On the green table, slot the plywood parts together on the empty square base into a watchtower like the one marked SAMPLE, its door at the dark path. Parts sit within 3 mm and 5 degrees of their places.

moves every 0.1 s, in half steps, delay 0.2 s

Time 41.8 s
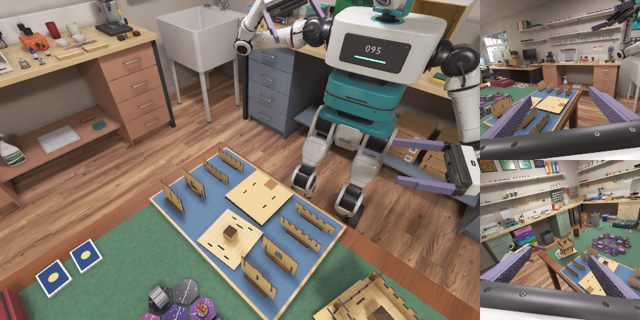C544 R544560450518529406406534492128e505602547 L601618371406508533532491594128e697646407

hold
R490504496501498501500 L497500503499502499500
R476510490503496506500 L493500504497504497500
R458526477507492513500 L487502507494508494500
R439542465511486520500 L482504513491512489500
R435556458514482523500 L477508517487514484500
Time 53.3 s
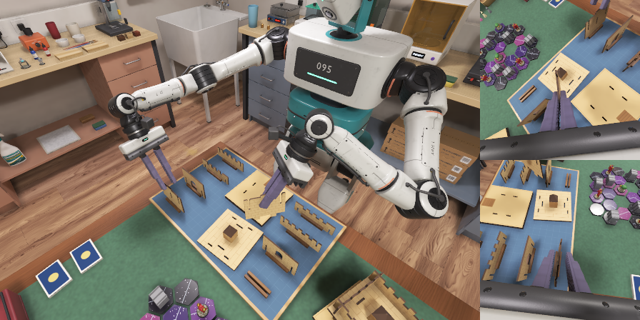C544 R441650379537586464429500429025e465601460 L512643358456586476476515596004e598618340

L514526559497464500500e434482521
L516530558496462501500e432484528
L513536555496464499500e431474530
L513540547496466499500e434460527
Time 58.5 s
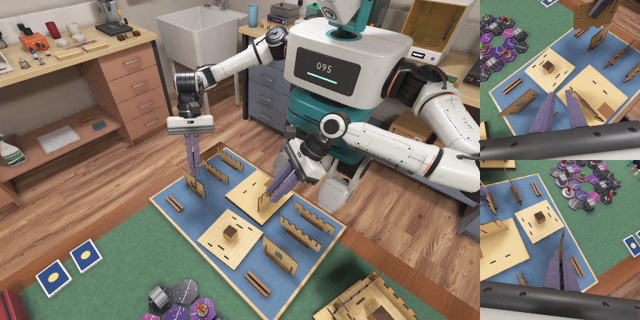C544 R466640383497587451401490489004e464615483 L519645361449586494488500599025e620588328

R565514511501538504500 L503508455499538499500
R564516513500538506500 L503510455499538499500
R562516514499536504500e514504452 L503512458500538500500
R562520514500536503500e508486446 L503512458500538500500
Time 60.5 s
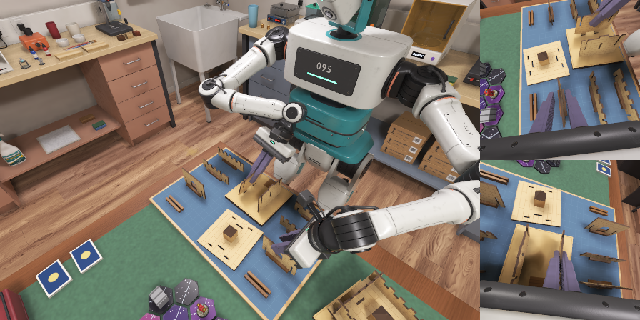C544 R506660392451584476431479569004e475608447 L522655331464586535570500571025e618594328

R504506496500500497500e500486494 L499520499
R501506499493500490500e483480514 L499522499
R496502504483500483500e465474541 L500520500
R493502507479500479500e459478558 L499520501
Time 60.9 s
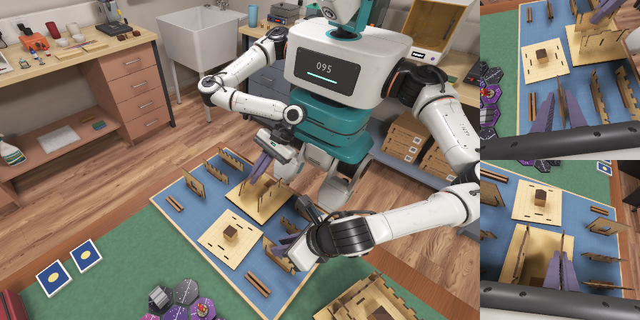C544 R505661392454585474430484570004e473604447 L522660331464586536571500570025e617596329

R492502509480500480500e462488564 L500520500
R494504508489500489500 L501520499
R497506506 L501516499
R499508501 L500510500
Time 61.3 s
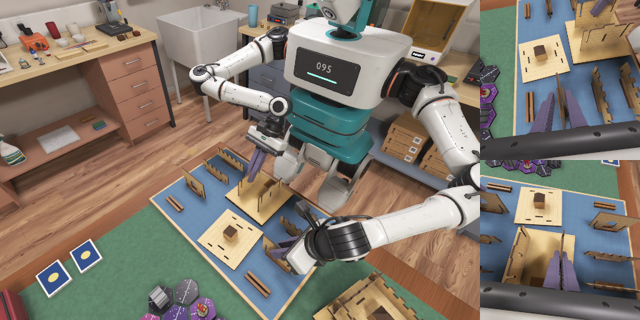C544 R504662393463586463429500571004e466601459 L522664331464586536571500570025e617598329

R500510500 L500506500
hold
hold
R500504500501500499521 L500500500501500499475
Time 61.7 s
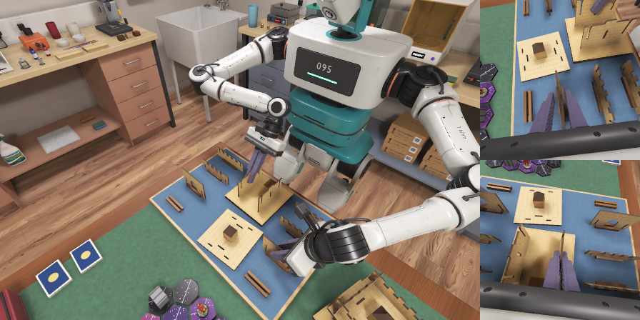C544 R504663393463586464429500571004e466602459 L522665331464586535571500570025e617598329

hold
hold
hold
hold
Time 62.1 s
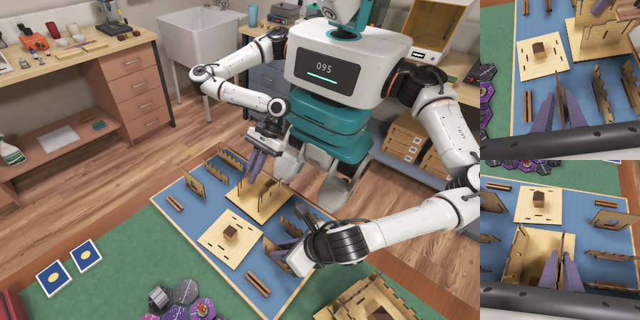C544 R504663393464586464429500571025e466602459 L522665331465586536571499570024e616598329

hold
hold
hold
hold
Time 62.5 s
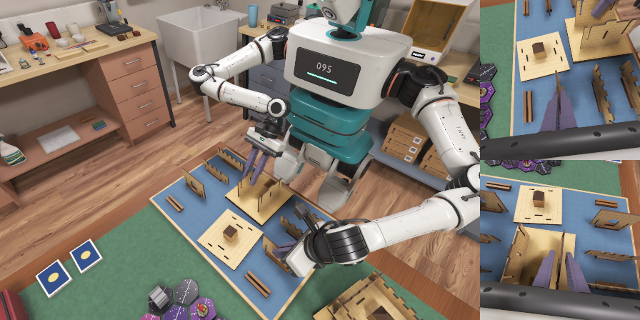C544 R504663393464586464429500571025e466602459 L522665331465586536571500570004e616598329

R500490500 L500496500
R500476500500498500500 L500490500
R500458500500490500500 L500480500
R497446500500482500500 L499470504
R492446497500474500500 L493454518
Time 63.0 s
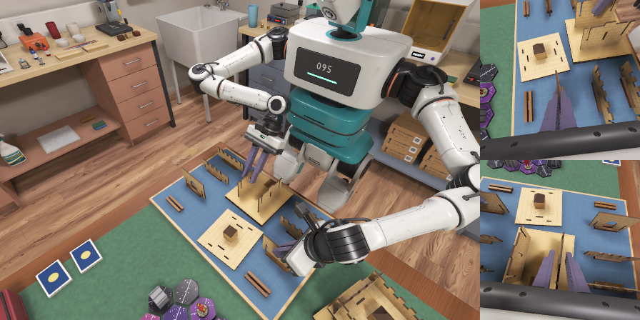C544 R504656393465586462426500567025e465599460 L522662331465586536571500570004e617597329

R483450497500466500500 L489442534
R473458499500462500500 L482444550e497474497
R465466499500462500500 L479456561500500500500e489474497
R459474499500464500500 L476464567
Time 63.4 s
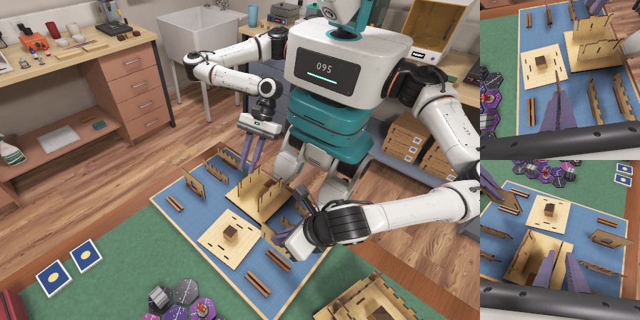C544 R499646393476586455411499546025e460591472 L518651340465587535571500571004e617593328

R456480499500464500500 L476468569
R455488500500462500500 L473470569
R453492502500462500500 L475472571
R451496502500462500500 L475474571
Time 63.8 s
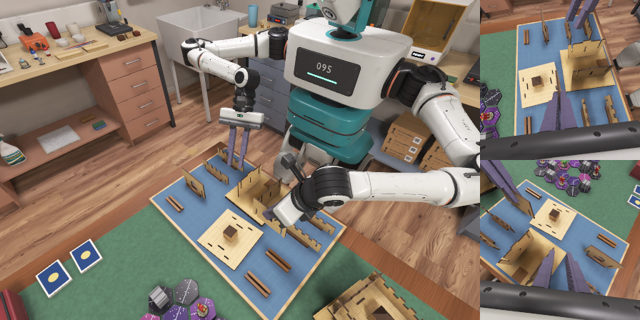C544 R489642393490586450402500519025e457588489 L513644355465587535571500571004e613589328

R452498500500462500500 L473478572
R453502502500464500500 L475482574
R452506503500464500500 L475486571
R452508503501462501500 L479496564501500501500
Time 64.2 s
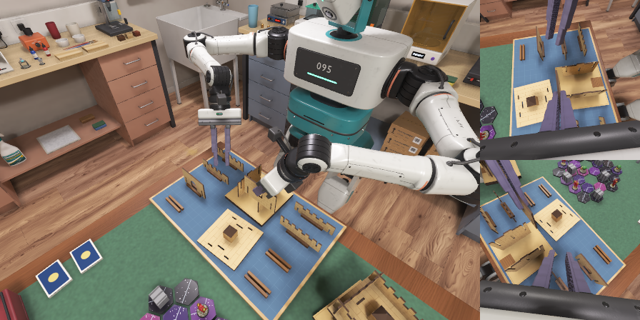C544 R480642393503586449400500494025e458588500 L508639369465587535571500571004e605587329

R452510503501462501500e500496506 L482504552
R453512504500462500500e500502497 L489510531
R453514504500462500500 L496512510
R456520504501462501500 L499508501
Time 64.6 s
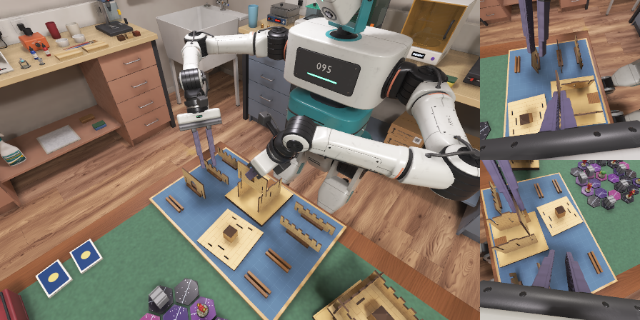C544 R468644394519586453407501463025e458588501 L504640381464586536571500571004e599586331

R458524503500462503500
R462530504500464503500
R470534504500466500500
R483530503500472500500 L501500499
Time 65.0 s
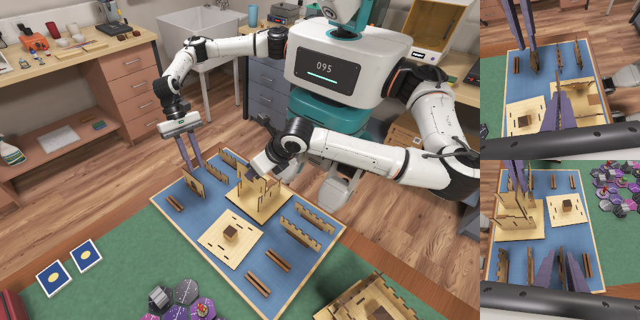C544 R459650395531586461421500438025e458591495 L504641381464586536571500571004e599587331

R493524501500482503500
R497512503500492503500
hold
R500500500500500500500
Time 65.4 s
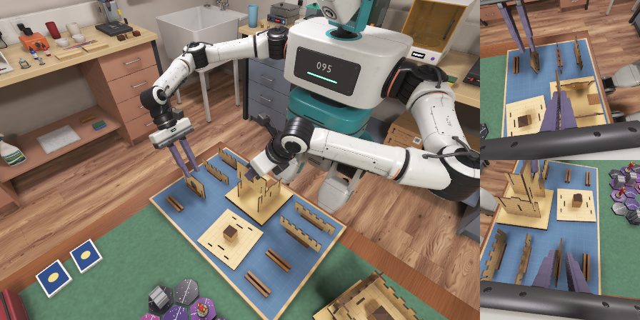C544 R457654395535586464429500429025e458594490 L504641380464586536571500571004e599587331

hold
L500502500
R500502500 L499508501
R499504499 L499516501497500500500
R499510499 L500522500
R500514500 L500526500
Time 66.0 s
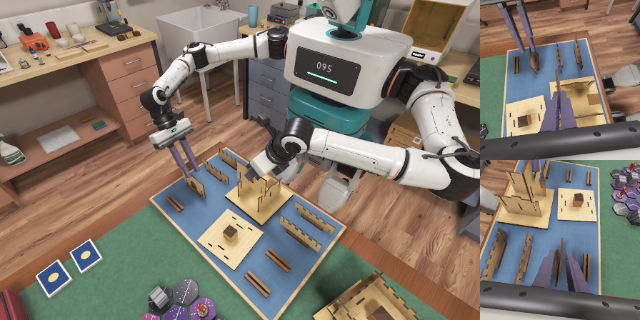C544 R457655395535586464429500429025e458594490 L504643381464587535571500571004e598588331

R500518500 L500530500
R500520500 L500532500
R500520500 L500530500
R500520500 L500526500
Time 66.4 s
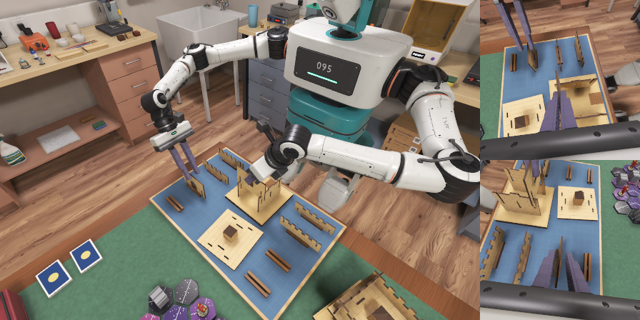C544 R457658395535586464429500429025e458596490 L504648381464587535571501571004e598591331

R500520500 L500526500
R500520500 L500528500
R500518500 L500532500
R500516500 L500532500
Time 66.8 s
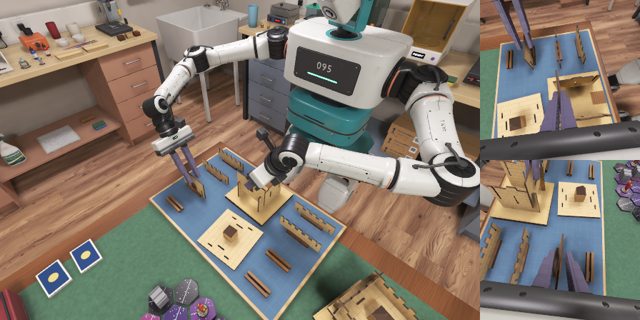C544 R457663395536586464429500429025e458597490 L504655381464587535571501571004e598594332

R500510500 L500528500
R500506500 L500524500
L500514500
hold
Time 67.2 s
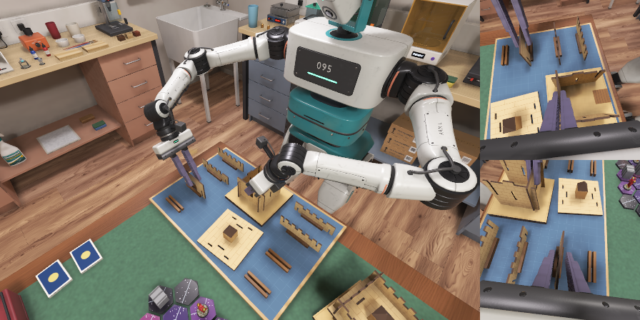C544 R457665395536586464429500429025e459598489 L504661381464587535571501571004e598597332

hold
R500500500500500500475 L500504500500500500521
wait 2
R499500499
L500500500
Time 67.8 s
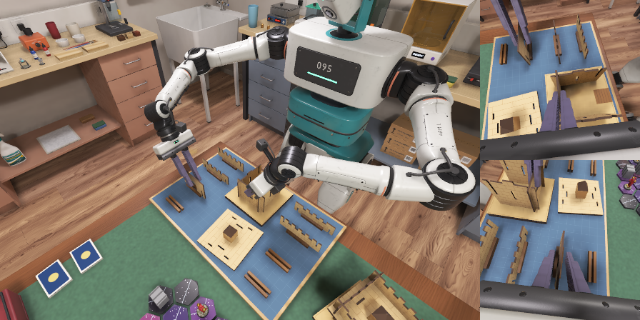C544 R458665395535586464429500429025e459598489 L504662381464587535571501571005e599597332

hold
hold
hold
hold
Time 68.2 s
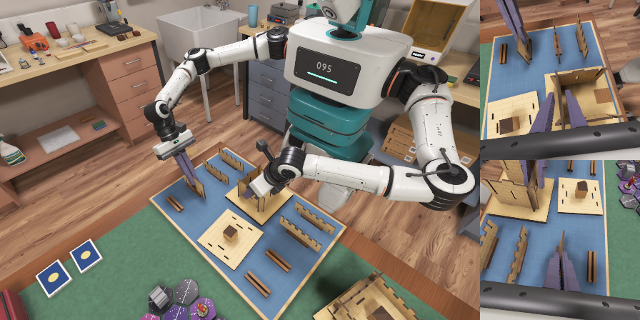C544 R457665395536586465429500429004e459598489 L504662381464587535571501571025e599597332

hold
R500490500 L500496500500500500535
R500476500 L500492500
R503448500 L500482500e496486499
R511426500 L500472500e497480497
R534416500 L499458496500498500500e501476496
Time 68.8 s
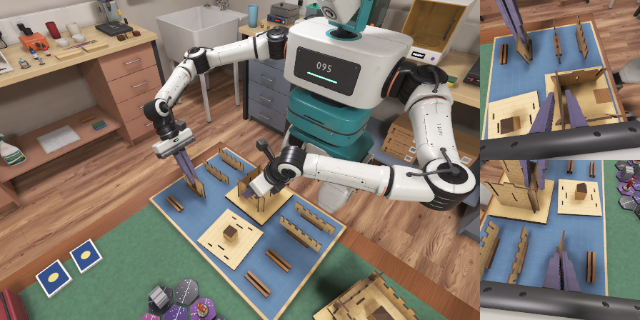C544 R458659395535586464429500429004e458596490 L504660381464587535571501571047e599596332

R555420498e496460513 L496446490
R572434498e497468511 L487448476501496499500
R586450498 L477458458503494500500
R595466498 L472480446501496501500
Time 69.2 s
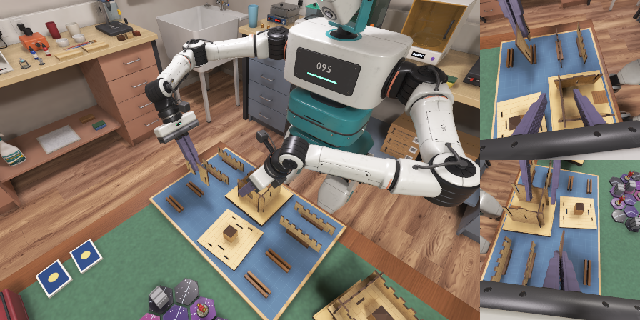C544 R466644395535587464429499430004e457589493 L503651379464587535570501571060e598590331

R599474497 L467498439500496500500
R602482497 L467514439500494500500
R602490497 L467520439499494501500
R603496496 L469526441500494503500
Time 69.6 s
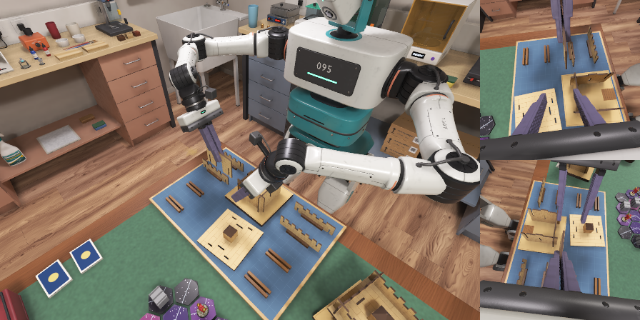C544 R488637394535587464429499430004e457587492 L496648367463586534567500574060e596591332

R603502496 L472530444501494501500
R600510498e501492462 L476530451
R593516500e503496460 L480528463499496501500e490510507
R565520500 L487522476
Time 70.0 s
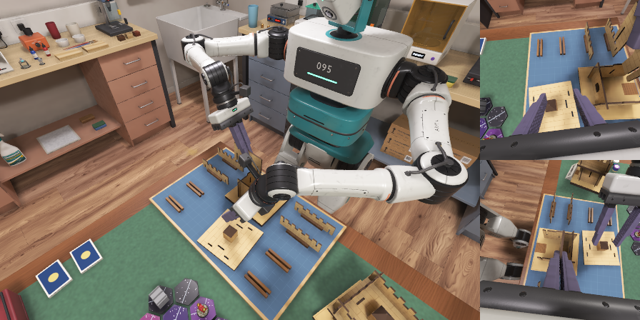C544 R511636393535587464429500430004e457585485 L490654354461586534564499577060e591594334

R535522498 L493514487
R513514499 L497508497
R503504500 L499504499500498500500
hold
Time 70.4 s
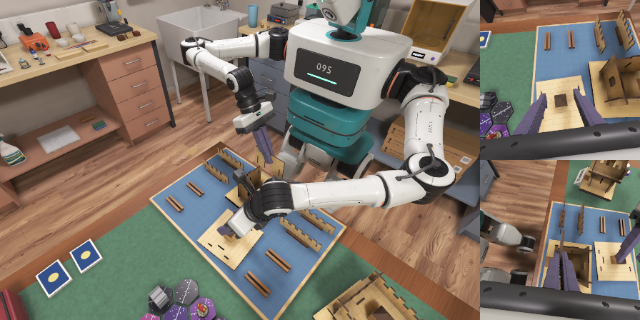C544 R523641393535586464429500429004e458587480 L488658350460586533563500578060e589596335

hold
R497510500 L500502500
R497520500 L500504500
R500524500 L500510500
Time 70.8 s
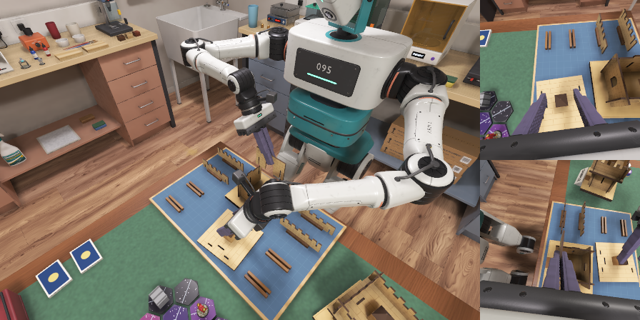C544 R523641393535586464429500429004e458587480 L488658349460586533563500578060e589596335

R500526500 L500516500
R500530500 L500522500
R500532500 L500524500497500500500
R500528500 L500524500
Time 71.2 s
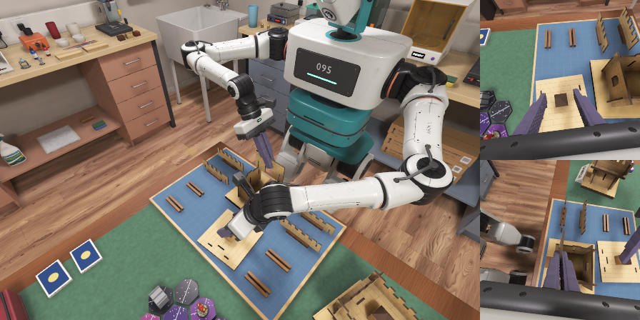C544 R523648393536586465429500429004e458590481 L488662349460586533563500578060e589597336

R500526500 L500524500500500500500
R500526500 L500526500
R500528500 L500524500
R500530500 L500522500
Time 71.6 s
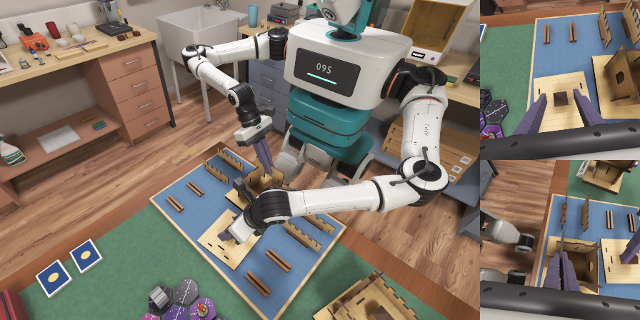C544 R523653393536586464429500429004e458594481 L488666349460586532563500578060e589600336

R500532500 L500518500
R500530500 L500512500
R500524500 L500508500
R500514500
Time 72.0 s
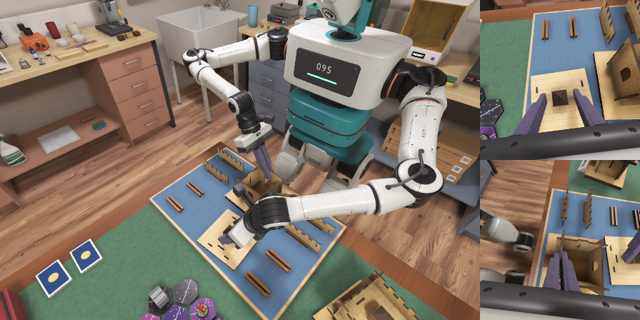C544 R523660393536586465429500429004e459597481 L488671349460586532563500578060e588602337

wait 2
R499504501500500500521 L499500499500500500460
L500500500500500500460
L500498500500500500460
hold
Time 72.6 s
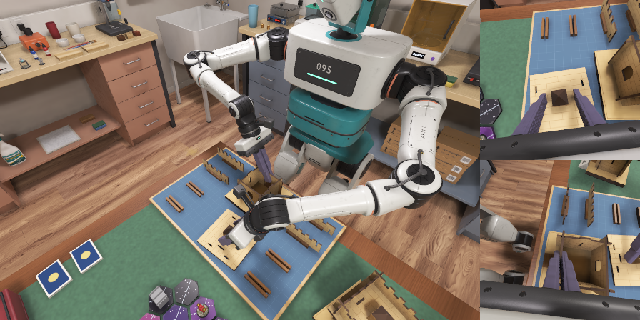C544 R523662393536586464429500429004e459598481 L487672349460586532563500578060e588602337

L500500500500500500460
L500500500500500500468
hold
hold
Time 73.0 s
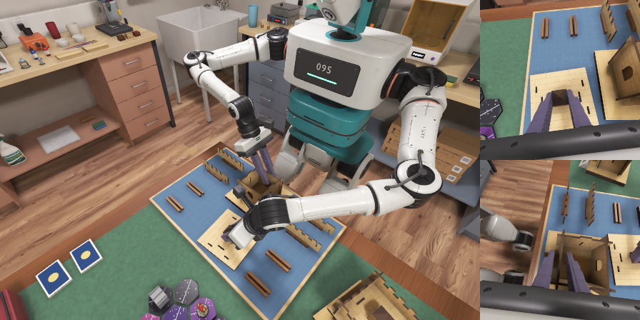C544 R523663394536586464429500429025e459598481 L487671349460586532563501578032e588602337

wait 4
R500496500 L500488500500498500500
R500490500 L500474500500494500500
R501480499 L499456499503484500500
R500468500 L497442497506472500500
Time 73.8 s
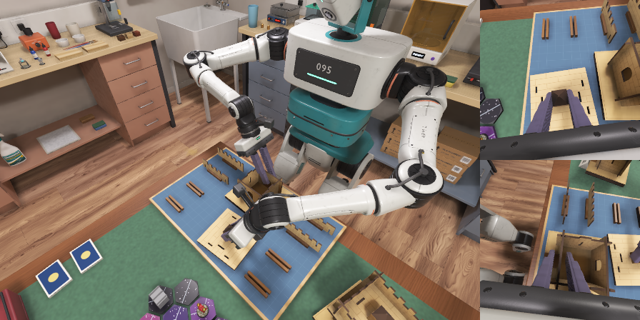C544 R523661394536586464429500429025e459598481 L487668349459586530559500580032e589601336

R494452506e496466504 L494434497506466500500
R486440514501500501500e494462514 L494436500506464500500
R470448530e493468541 L496438504506464500500
R456464544e496482564 L500442511506464500500
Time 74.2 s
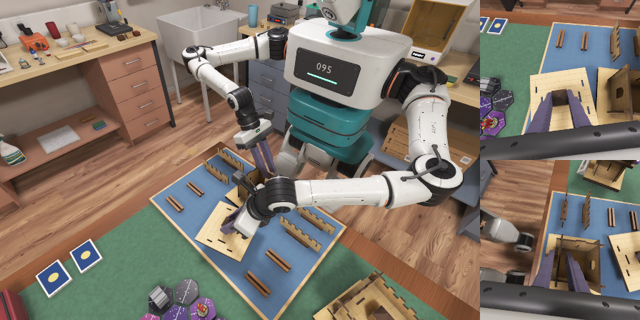C544 R521650396535587465429500429025e458592483 L486654349452585522536497593032e594593333

R448480552501500501500e499488575 L506446520504464501500
R445494555 L513454530506464500500
R445504558 L521468538506464500500
R445512558503500500500 L527478544506464500500
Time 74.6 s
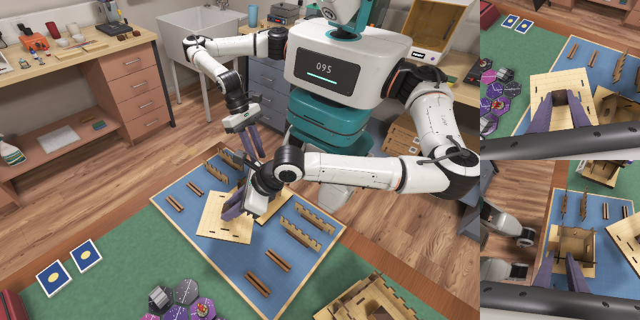C544 R510646406534587465429499430025e458588499 L488644353447584512513494599032e597585331

R445518555 L531486545506464500500
R446524551 L533494547507464499500
R448530552503498503500 L534498548507464499500
R452536551 L535500547506462500500
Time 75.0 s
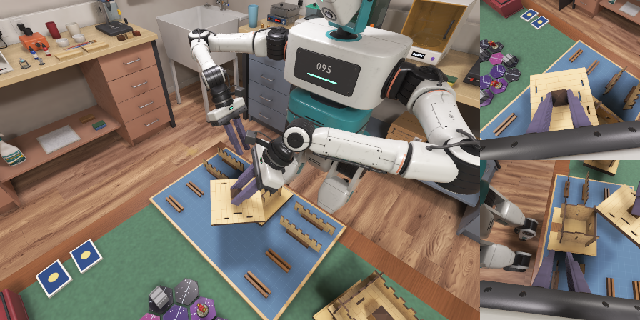C544 R497651419534587465429500430025e462589515 L495640364445584498482490598032e599581331

R461540540 L537502545506462500500
R470540527 L538502544506464500500
R484532516 L538504544506464500500
R493520507 L538506544506464500500
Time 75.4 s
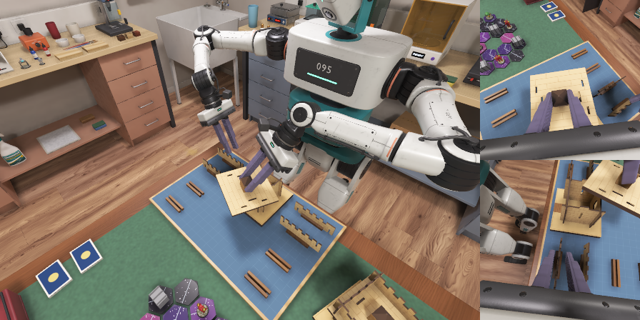C544 R489658427534588466430500429025e465590524 L503641373446584488458487590032e595581332

R499510501501502501500 L538506544506464500500
L538508541506466500500
L527510530504474499500e463502517
L514510517501484499500e475500511
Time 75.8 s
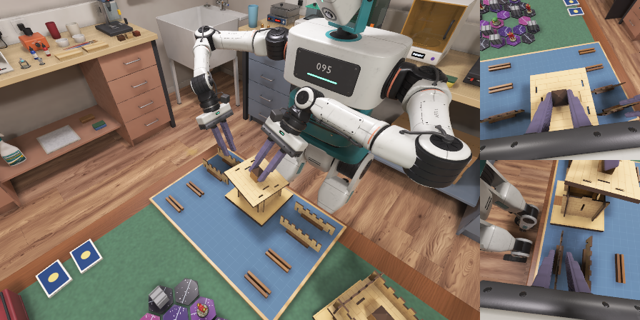C544 R489661428533588467429500429025e465590525 L511642383451584477436483575032e586582336

L507508507e489502506
Le499502501
hold
hold
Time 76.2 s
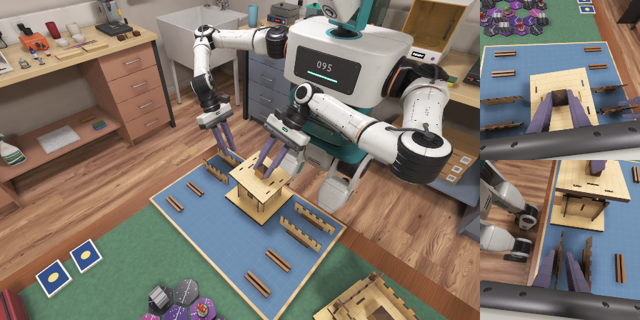C544 R489661428533588467429500429025e465590524 L513644385453584474431483570032e583582338

hold
L500498500500498500500
R500502500 L500502500
R500504500 L500510500
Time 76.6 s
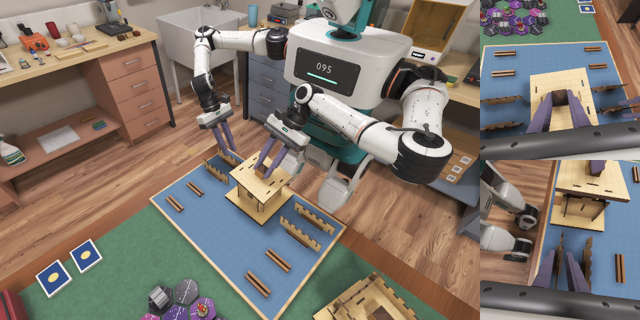C544 R489661428533588467429500430025e465590525 L513644385453585474430483570032e583582338

R500508500 L500514500501500501500
R500512500 L500512500
R500516500 L497506503
R499520501500498500500 L493506507
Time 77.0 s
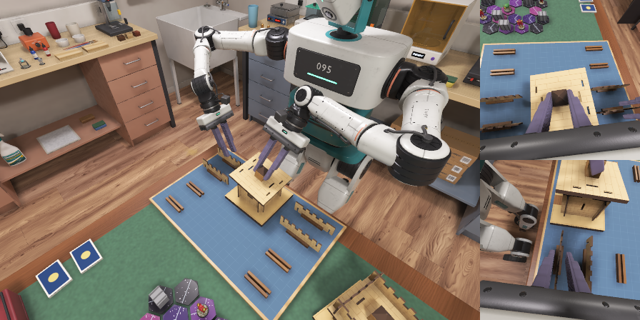C544 R489663428533588467429500430025e465591524 L513646385453584474430482569032e583584338

R500524500 L493508507496500496500
R500524500 L496512504490500490500
R499522501 L500514500489500486500
R500518500 L504508496489500489500
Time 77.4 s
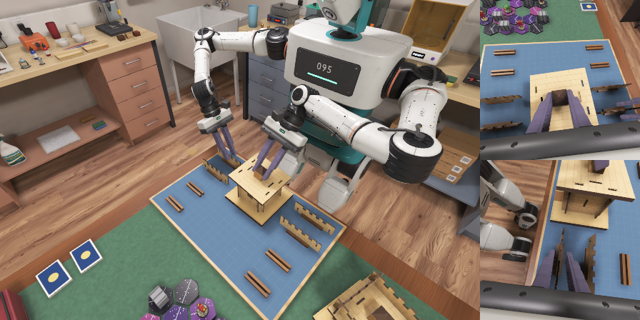C544 R488668428533588467430500429025e465592524 L512648386458585469429490570032e578583340

R501512499 L501506499493500493500
R500508500 L494504508
L494506508497500497500
R500502500 L500510503496500496500
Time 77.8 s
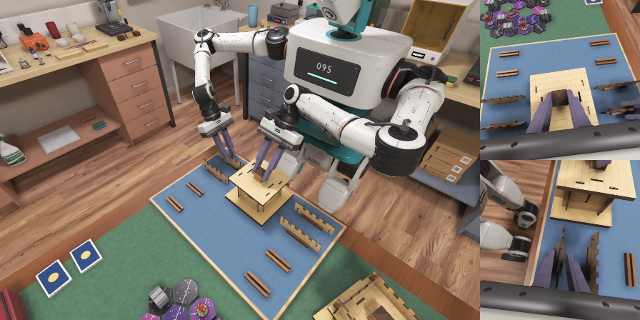C544 R489670428533588467430500429025e465593523 L512648386461586466429496570032e574583343

L503508497499500496500
R500500500 L503504497500500497500
hold
hold
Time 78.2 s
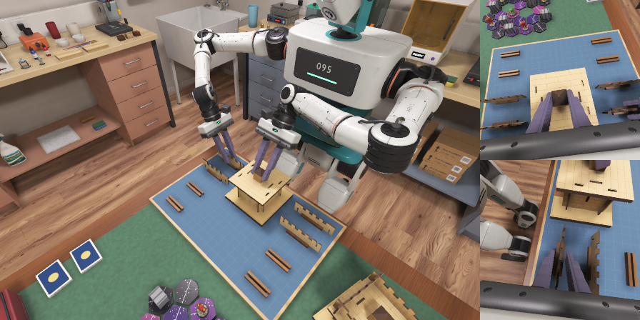C544 R489671428533588467430500429025e465593523 L512649386464586463429500570032e572583345

R499500499500500500475 L500504500500500500528
hold
R500500500
hold
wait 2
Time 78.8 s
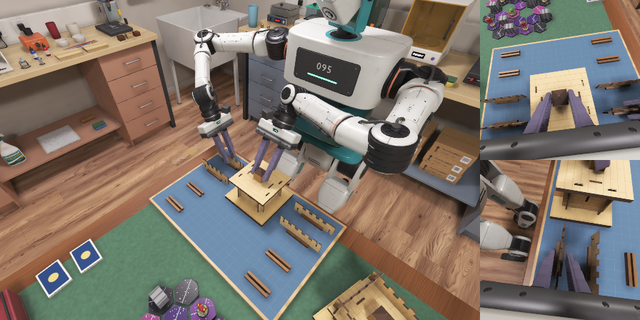C544 R488671428533588467430500429011e465593523 L512649386464586463429500570058e572583345

hold
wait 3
R500490500 L500490500
R500476500500502500500e500486503 L500476500500502500500
R499458496500512503500 L500458500500510500500
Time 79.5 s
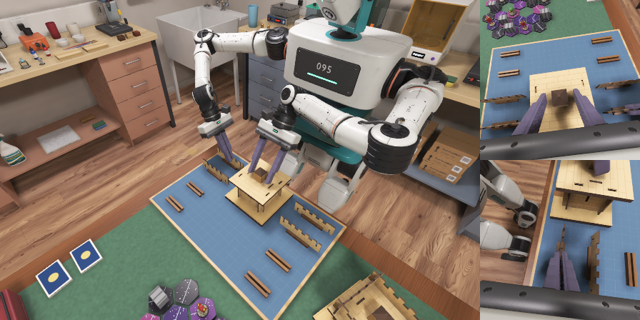C544 R488671428533588467430500429004e465593523 L512649386464586464429500570060e572582345

R497446492500522503500 L501444499501518499500
R494444486500530503500 L504440493500526497500
R490448479500534506500 L507446487499534499500e552462470
R490452473500536506500 L515460476500538500500e573478460
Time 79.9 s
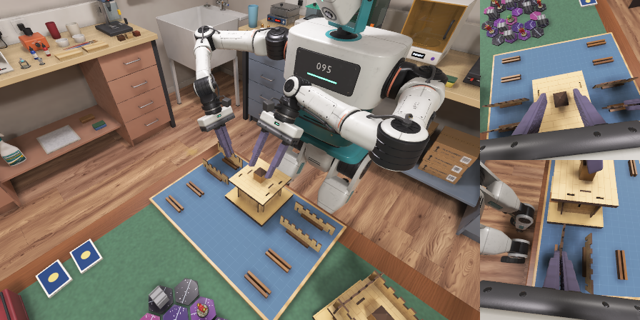C544 R487659426526589462420498441004e466589526 L512637385460586469439500579060e577576341

R493454467500536506500 L523472466500538500500e589492456
R493458462500536506500 L527490459501536499500e599506457
R491460460500536506500 L527504456501536499500
R494462458500538506500 L528514458500536500500
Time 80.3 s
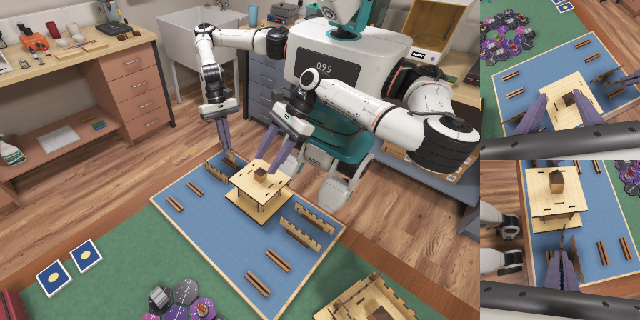C544 R486649419510590458407494465004e464587521 L517631378453586481464500593060e596574332

R498466456500538506500 L530520459499538499500
R501468456499536507500 L528526460499538499500
R504470456499536507500 L527528462500538500500
R511474458500538506500 L527530462501536499500
